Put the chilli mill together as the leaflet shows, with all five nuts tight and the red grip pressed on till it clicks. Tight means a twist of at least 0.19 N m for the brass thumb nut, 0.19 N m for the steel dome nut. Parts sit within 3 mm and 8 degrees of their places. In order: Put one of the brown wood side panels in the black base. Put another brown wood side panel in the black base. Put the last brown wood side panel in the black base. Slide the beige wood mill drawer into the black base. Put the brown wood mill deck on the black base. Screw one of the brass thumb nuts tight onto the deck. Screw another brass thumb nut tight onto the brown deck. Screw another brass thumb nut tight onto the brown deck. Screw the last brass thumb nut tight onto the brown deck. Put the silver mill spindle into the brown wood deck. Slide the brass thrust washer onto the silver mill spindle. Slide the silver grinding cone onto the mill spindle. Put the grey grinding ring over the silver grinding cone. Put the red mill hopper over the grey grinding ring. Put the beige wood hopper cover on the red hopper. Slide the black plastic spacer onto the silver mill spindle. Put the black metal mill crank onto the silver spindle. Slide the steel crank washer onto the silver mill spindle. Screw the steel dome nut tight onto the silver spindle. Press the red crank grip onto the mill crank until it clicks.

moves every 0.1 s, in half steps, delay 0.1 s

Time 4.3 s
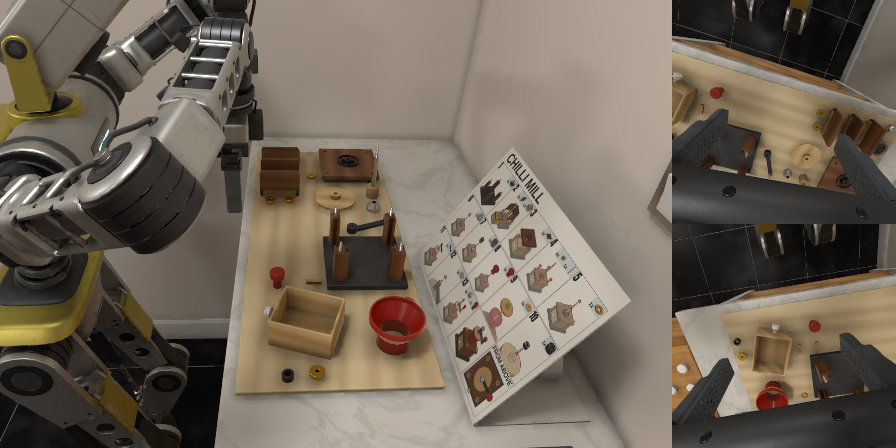C536 R468607419500600500485500599110e461564348 L459603476500600500485500599110e435568541

hold
R500494500 L500494500
R500480500e500482500 L500480500e500482500
R500464500e500464500 L500464500e500464500
R500456500e500456500 L500456500e500456500
R500458500e500458500 L500458500e500458500
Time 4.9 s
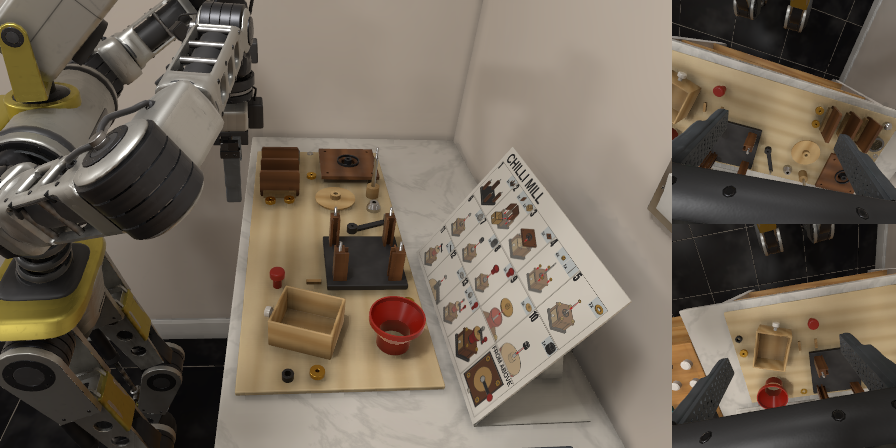C536 R468602419500600500485500599110e461560348 L459599476500600500485500599110e434563541

R500466500e502462499 L500466500e501462502
R500482500e502476499 L500482500e501478502
hold
hold
hold
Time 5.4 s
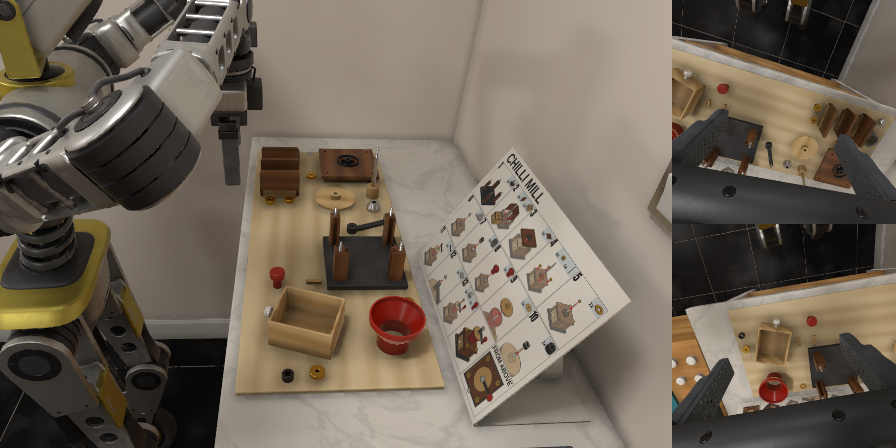C536 R468595419500600500485500599110e461553348 L459592476500600500485500599110e435556541

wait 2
L502500499
L506500499499500498500
L513502499499498494500
L521504497499496487500
L529504496497494484500e495496503
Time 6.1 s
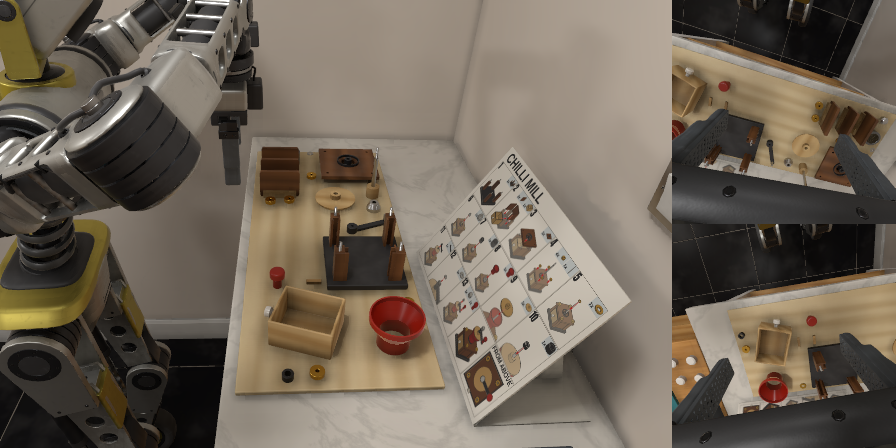C536 R468595419500600500485500599110e461553348 L460592476501600500485501599110e435556541

L538504496495494480500e493496503
L547502496495494476500e493496503
L553500495496494471500e493494503
L560498496496494467500e491494504
L565492497494496463500e491496504
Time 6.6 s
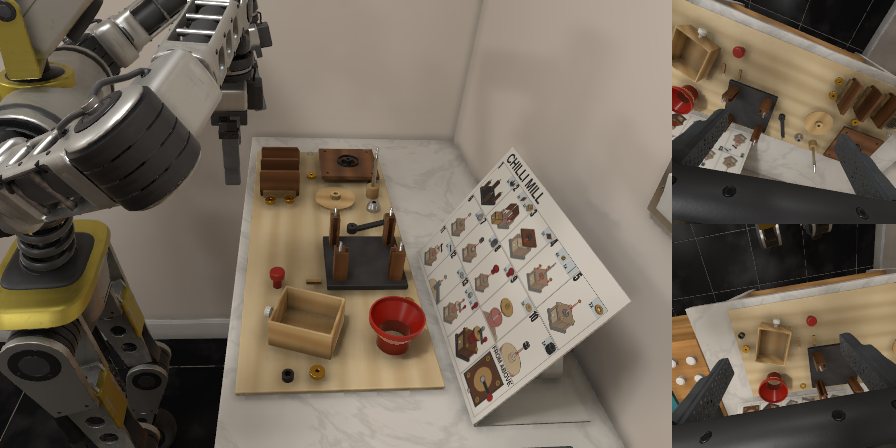C536 R468595419500600500485500599110e461553348 L472593475523597497480508598110e433555542

L571486496495498460500e490496507
L573478497495500456500e489494505
L575470496496504453500e487494506
L574462494497508451500e487494506
L569456492498512448500e485494507
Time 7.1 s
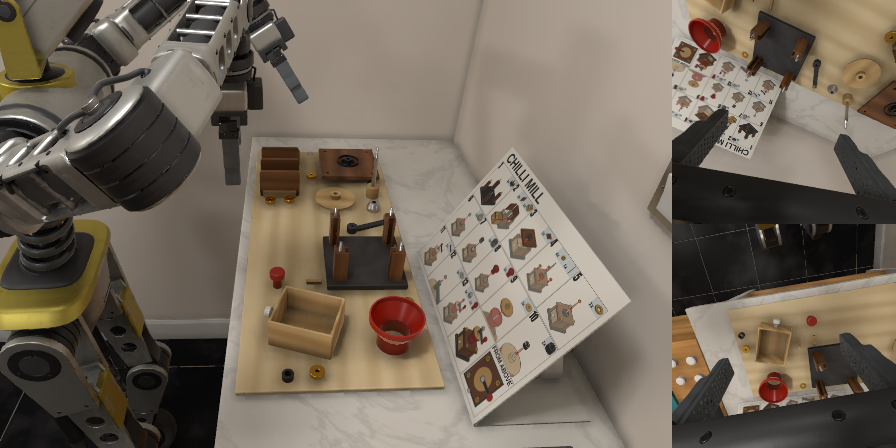C536 R468595419500600500485500599110e461553348 L489589474554584493483519597110e431553543

L562448487499516445500e486496509
L553440482501520445500e485494507
L542438476505526445500e484494508
L528438470511530447500e485496509
L514442463513534448500e484494508
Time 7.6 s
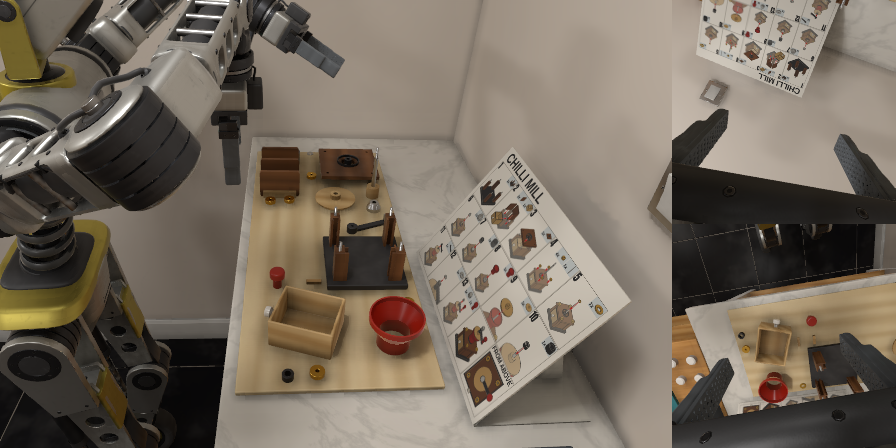C536 R468595419500600500485500599110e461553348 L506575470586548482509522597110e427552545

L497448455517540450500e482494508
L480454447522546452500e483498510
L464458437528552452500e485500509
L449464433535558451500e485500509
L437476435539560451500e485500509
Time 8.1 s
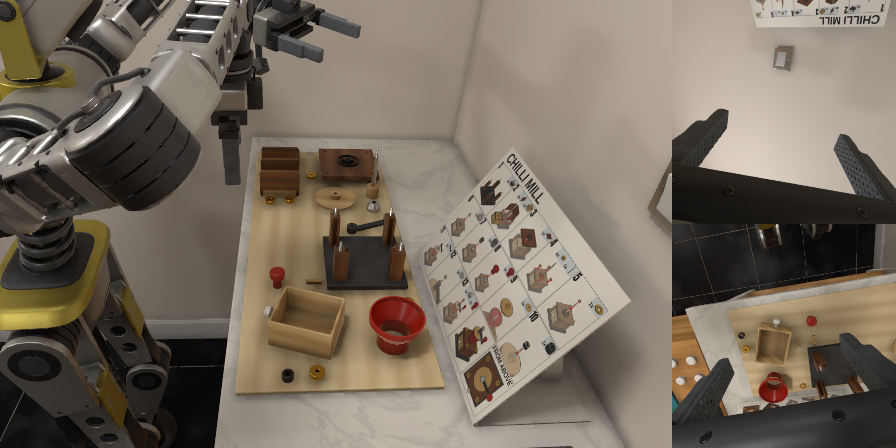C536 R468595419500600500485500599110e461553348 L505560456585508447553487584110e422550547

L426496444546560452500e485502509
L422522455552558456500
L423540467555554461500
L428550478554552469500e492496502
L432556487554550473500e498498501
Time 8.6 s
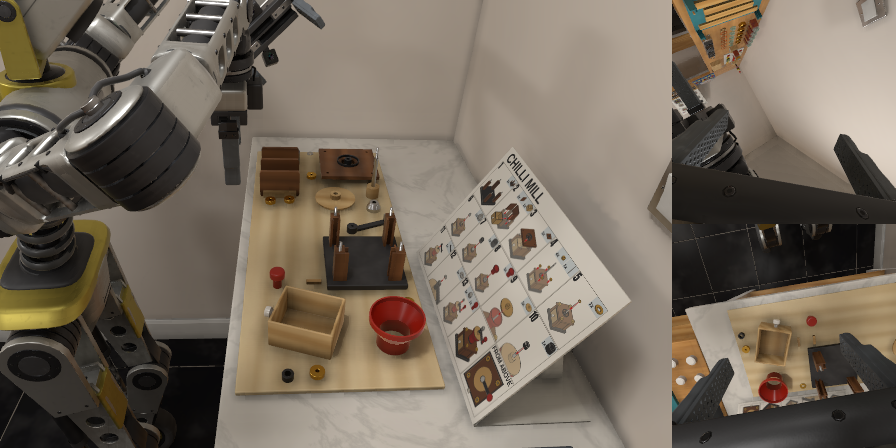C536 R468595419500600500485500599110e461553348 L485562442548512413569433528110e418550549

L440564504555548477500e501496497
L447566518556544478500e500494496
L455566532555540481500
L463564544554538484500
L471560555553536486500e499492494
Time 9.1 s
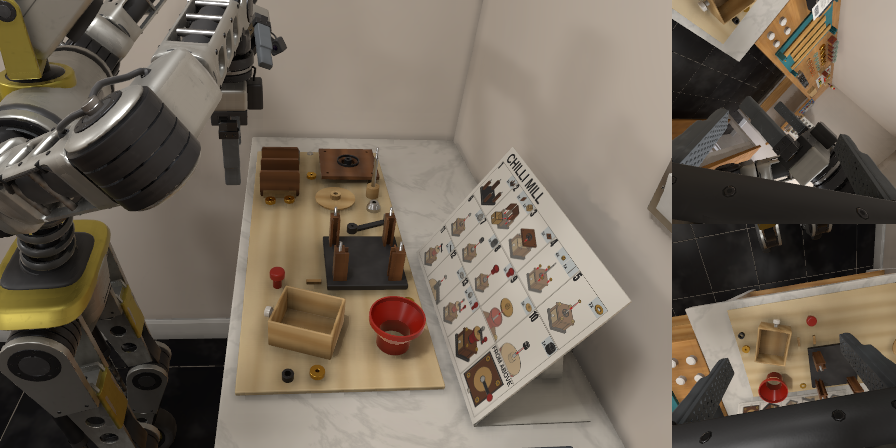C536 R468595419500600500485500599110e461553348 L469579444516551416550422462110e417549548

L477556566554530488500e500494496
L484548571553526491500e500494496
L490538573549524493500e500492496
L492532574547520496500e500492496
L496524572543516498500e500494496
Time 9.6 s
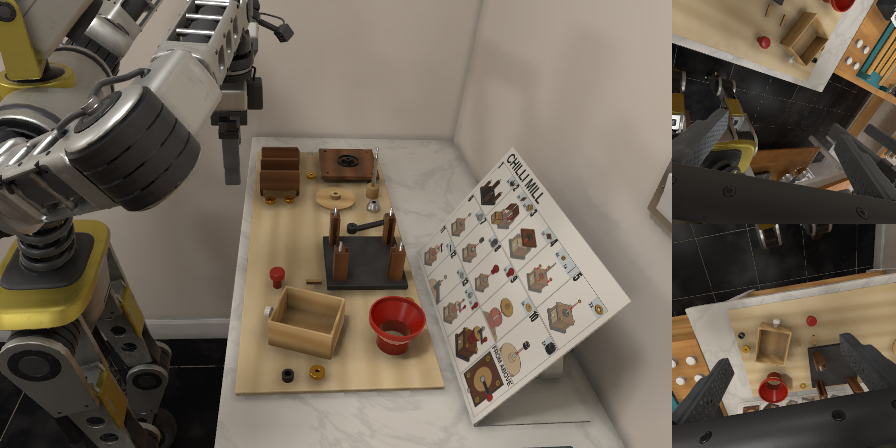C536 R468595419500600500485500599110e461553348 L464593463503585448524449418110e417547548

L497516570540514497500e499494494
L499510564537512498500e498494496
L499506560533510500500e500494496
L498502554529508500500e501496497
L499498545524506500500e499496498
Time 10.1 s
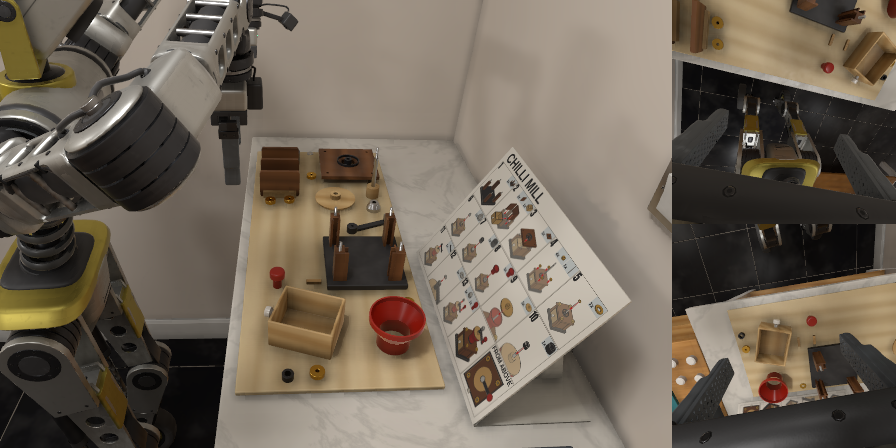C536 R468595419500600500485500599110e461553348 L463597480501598479513479403110e417546547

L499498536521504502500e501496497
L500498529516502501500
L500498520511502499500
L501498511506502499500
L500498504503500501500
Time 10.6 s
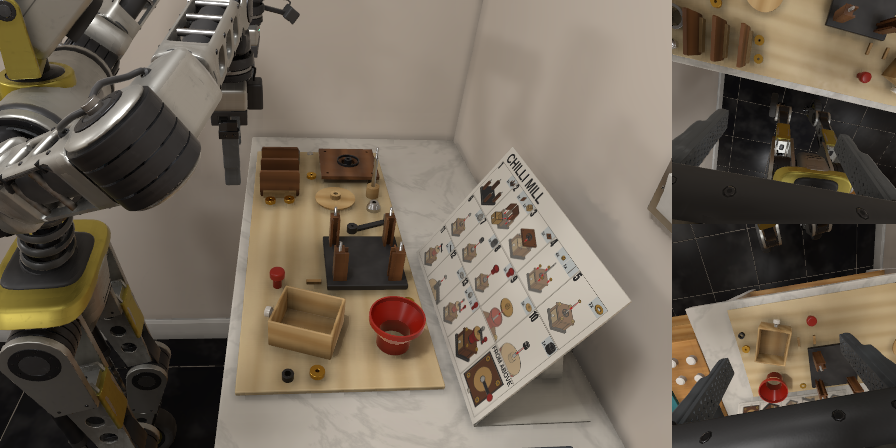C536 R468595419500600500485500599110e461553348 L463597490500600498508498400110e416545546

hold
hold
R504504494499508503460
R508512483501518506460
R515522471501534511460
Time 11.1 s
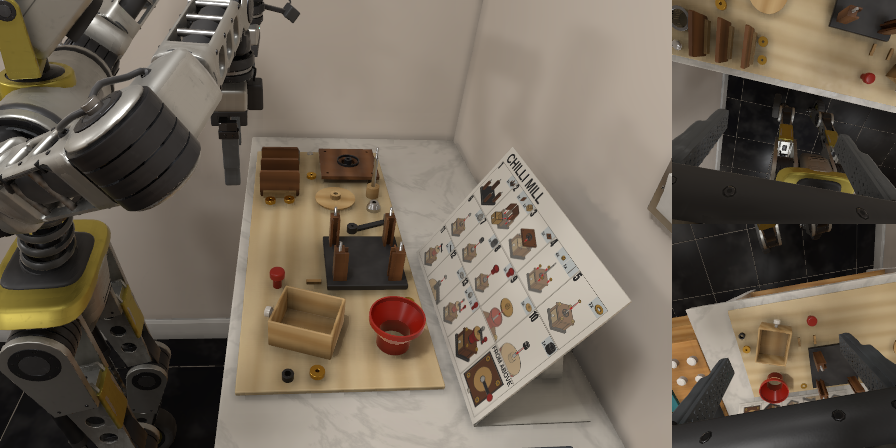C536 R468595418499600499487500599096e461553348 L463596491500600500508500400110e416545546

R521530459500548515472
R527536450502560519500
R531542444505568520500e475536446
R533544443507572521500e469538442
R534542445511572519500e464542442
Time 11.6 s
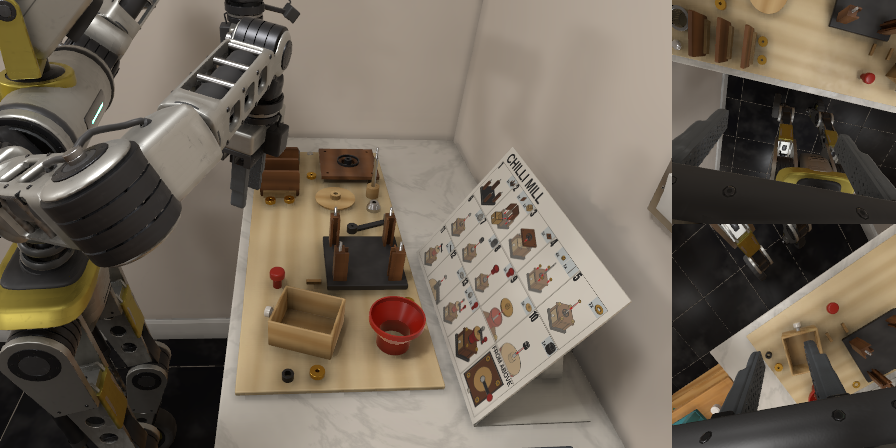C536 R474604407485599506535500594042e458561337 L463596491500600500508500400110e416545546

R537542446515572517500
R538542445516572517500
R540542444517570514500
R540542448518568509500
R538538454519564507500
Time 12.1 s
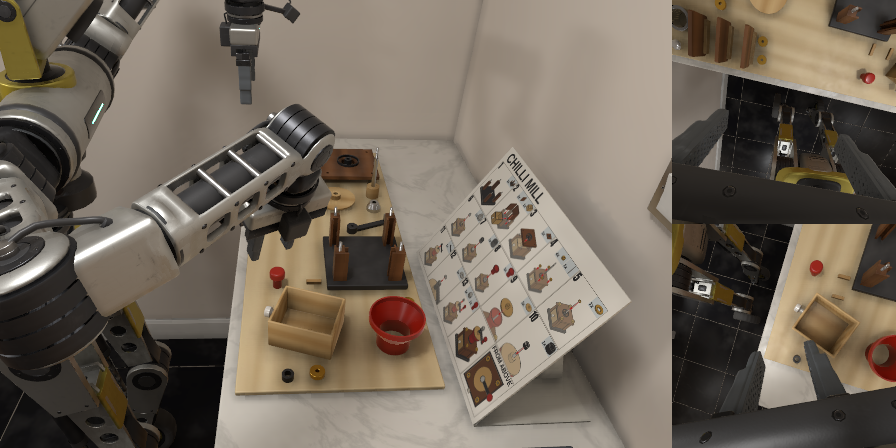C536 R483614393480594530583500555042e446574321 L463596491500600500508500400110e416545546

R533530458517554503500
R523522469512538501500
R516514482507524501500
R507506492
hold
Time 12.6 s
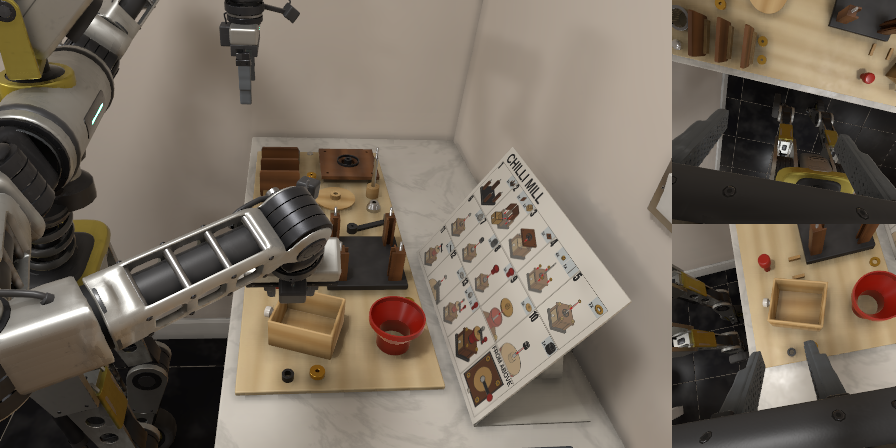C536 R492623382496587550600500507042e435582314 L463596491500600500508500400110e416545546

hold
L501510511500500500460
L505522524500500500460
R501500502500502500500 L508538545500500500460
L512552563500500500460
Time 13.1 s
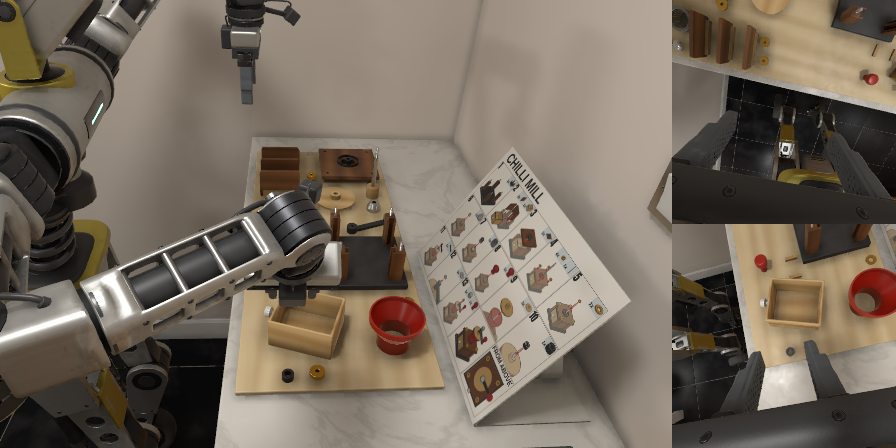C536 R493623381497587550600500507042e434582314 L463598493500600500508500400093e416547548

L512568578500500500463
L514576588
L516580592
L517580594
L515580594
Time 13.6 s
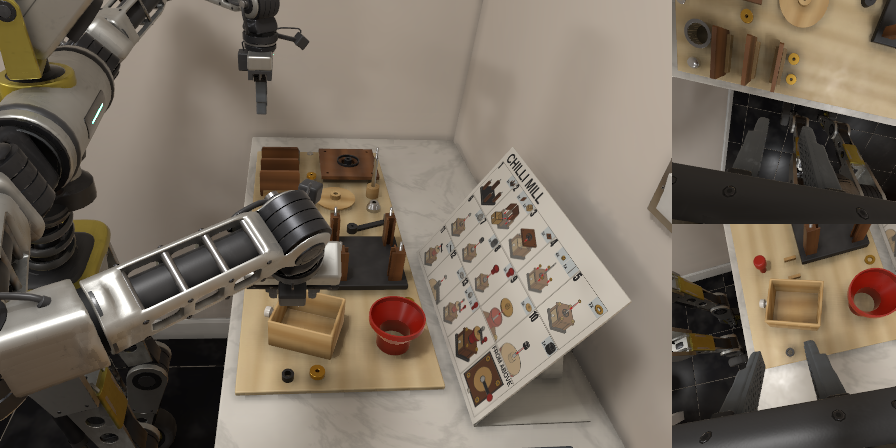C536 R493623382497586550600500506042e434582314 L467615513500600500508500400032e410561558

L516580592e478562523
L515580590e480556518
R500500500 L514578588
L515570575
L512558559e500530504
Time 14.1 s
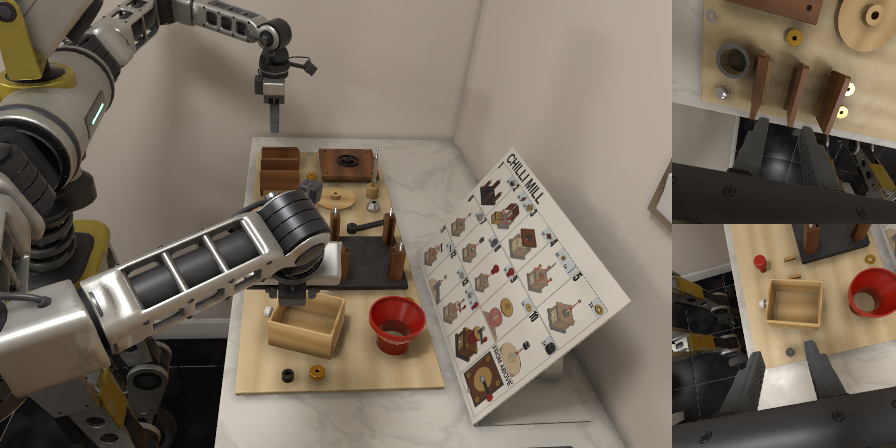C536 R493623382497587550600500506042e434582314 L471639540499600500508500400032e404576564

L506542537
L504526518
L503512505
hold
hold
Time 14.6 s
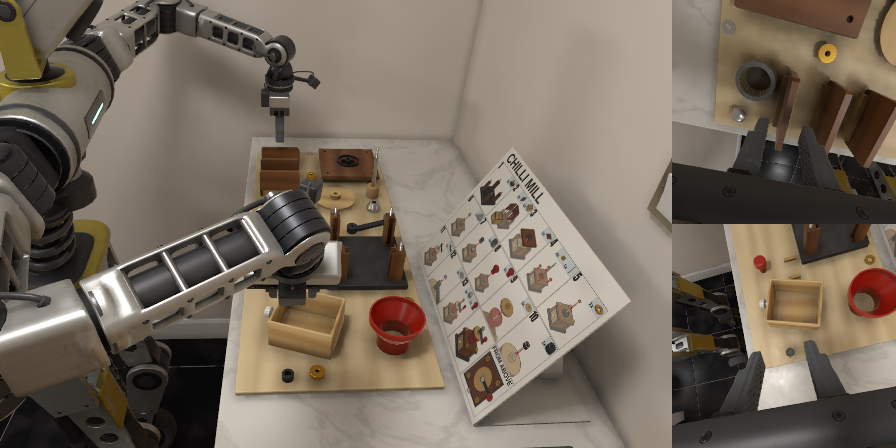C536 R493623382497586550600500506042e434582314 L473650549500600500508500400032e404580564

hold
L502506499
L501514497
L499528498
L498540496
L501542497
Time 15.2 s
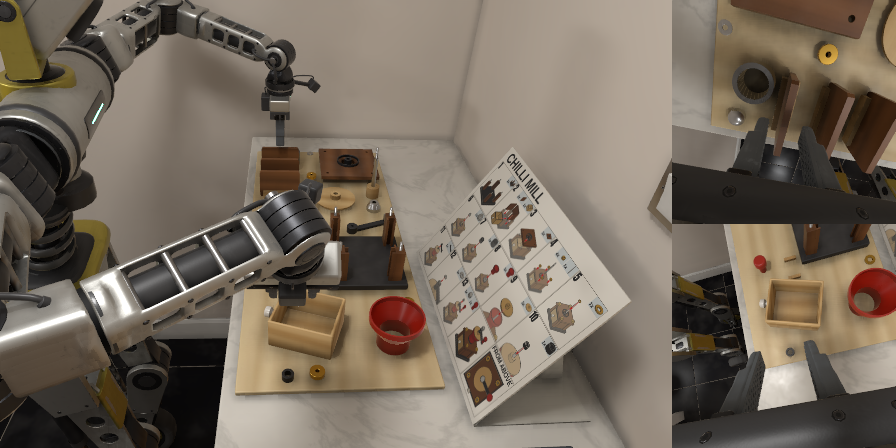C536 R493623382497586550600500506042e434582314 L473653549500600500508500400032e405581564

L502536499
L500524500
L500512500
hold
hold
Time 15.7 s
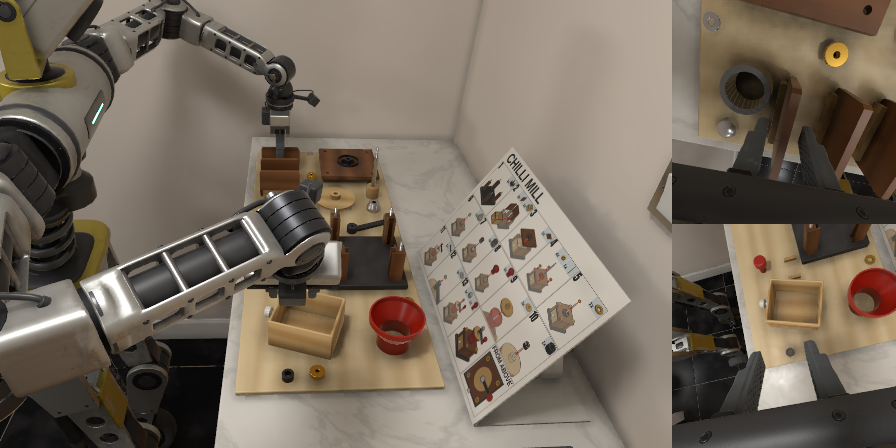C536 R493623382497587550600500506042e434582314 L473661549500600500508500400032e407583564

hold
L499500498499500498468
hold
L500500500500500500500
hold
hold
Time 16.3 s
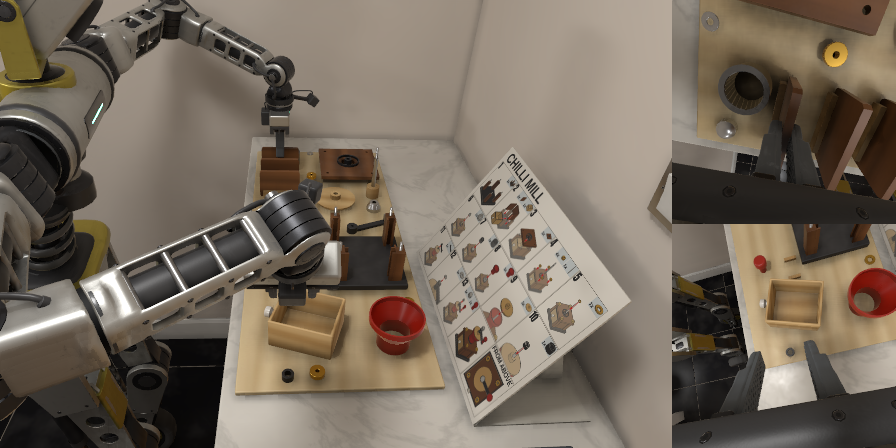C536 R493623382497587550600500506042e434582314 L473661549501600500508500400007e407583564

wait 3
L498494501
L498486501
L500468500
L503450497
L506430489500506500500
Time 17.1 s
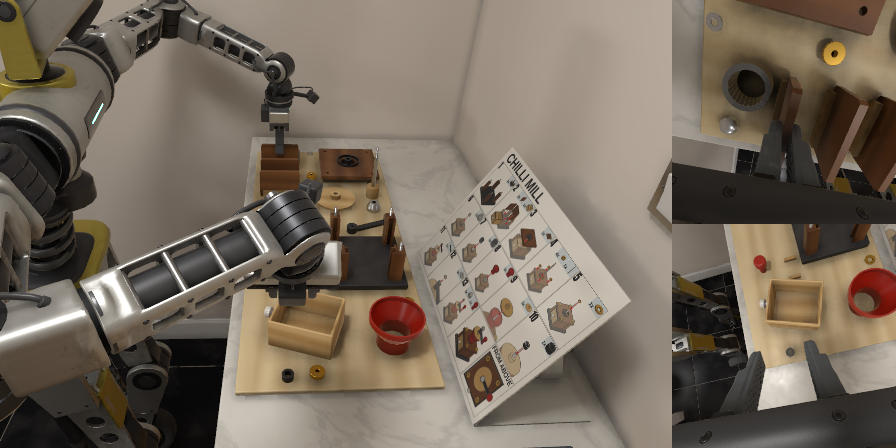C536 R493623382497587550600500506042e434582314 L473658549500600500508500400007e406582564

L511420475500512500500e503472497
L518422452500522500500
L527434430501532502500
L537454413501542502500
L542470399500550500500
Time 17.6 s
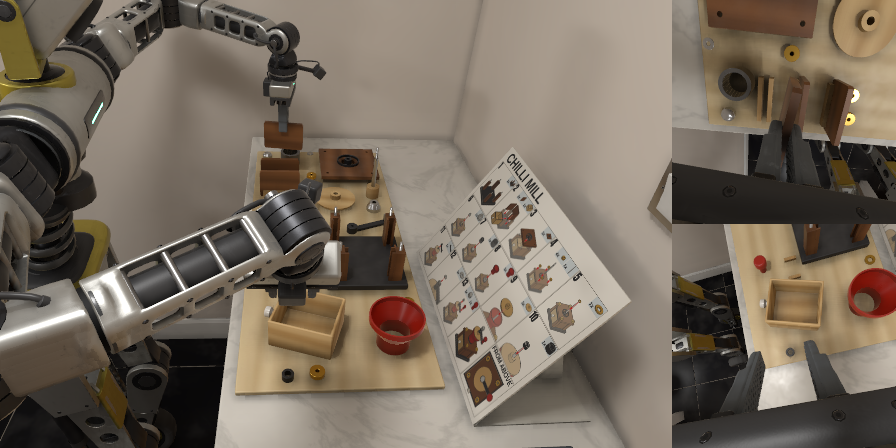C536 R493623382497587550600500506042e434582314 L477638539501600500491500400007e409576563

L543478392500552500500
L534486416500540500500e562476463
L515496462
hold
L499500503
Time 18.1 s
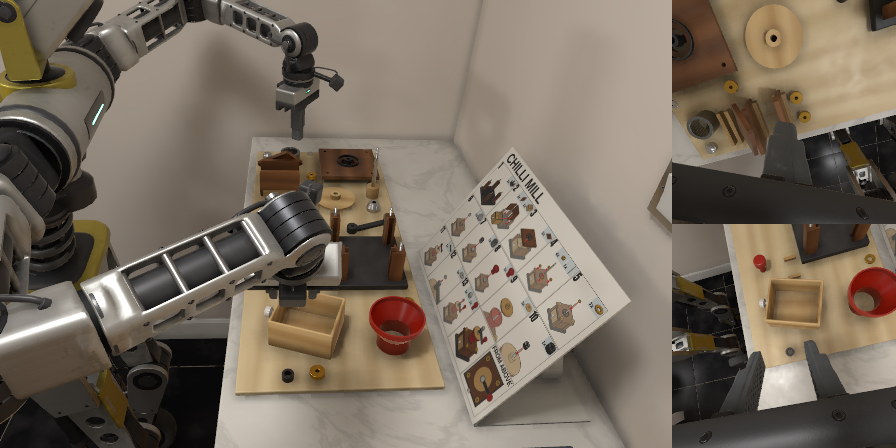C536 R493624381497586550600500506042e434582314 L486633516500600501456501410000e425570554

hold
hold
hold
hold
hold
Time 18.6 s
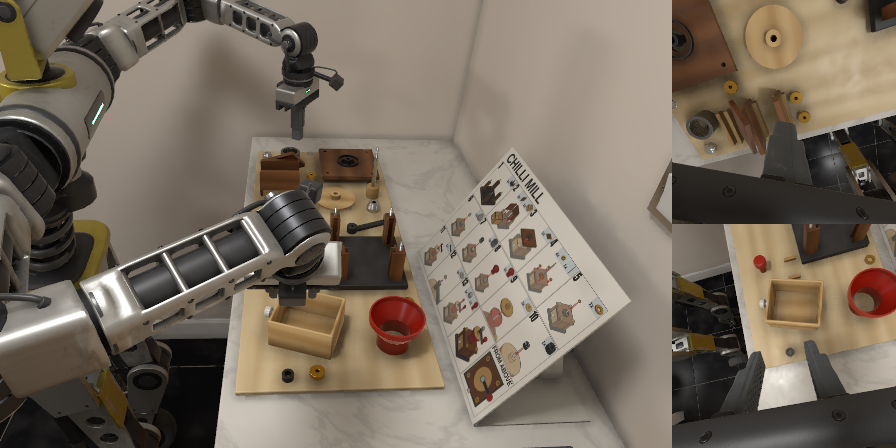C536 R493623382497586550600500506042e434582314 L486633517500600500456500410000e425570554

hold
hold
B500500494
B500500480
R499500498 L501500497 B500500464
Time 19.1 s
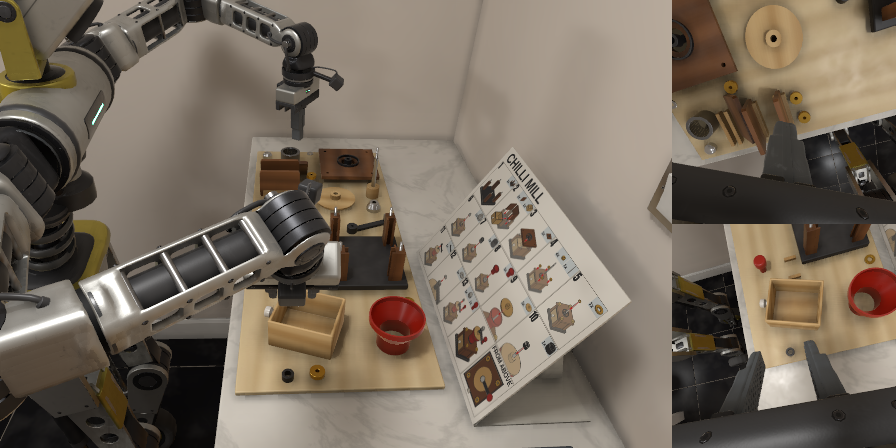C536 R492623381497587550600500505042e434582314 L486633516500600500456500410000e426570554

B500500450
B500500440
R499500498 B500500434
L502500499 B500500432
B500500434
